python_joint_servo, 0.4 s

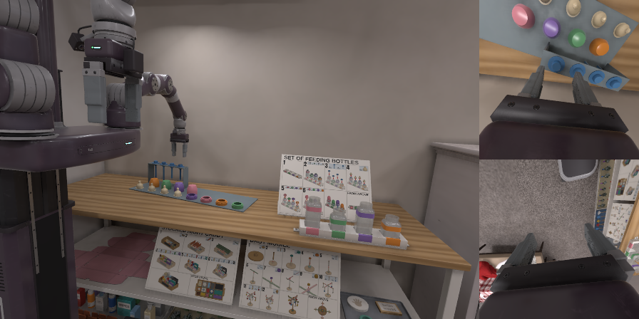R joints 12 -9 19 115 0 54 -12, 333 -247 439, 0 0 -100, 0 100 0, 94. L joints 90 65 7 58 0 50 -5, 57 726 204, -1 0 -100, -100 8 1, 56. Torso joints 864. Base. Camera 635 -688 455, -15 97 -17, 99 16 5
right.servo_j([0.217, -0.154, 0.340, 2.015, 0.000, 0.943, -0.217])
right.gripper.move(0.094)
left.servo_j([1.577, 1.126, 0.123, 1.009, -0.006, 0.881, -0.081])
left.gripper.move(0.056)
torso.move(0.864)
base.move(0.000, 0.000, 0.000)

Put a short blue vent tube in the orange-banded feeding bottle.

right.servo_j([0.217, -0.156, 0.339, 2.016, 0.000, 0.944, -0.217])
left.servo_j([1.578, 1.127, 0.123, 1.009, -0.007, 0.881, -0.082])
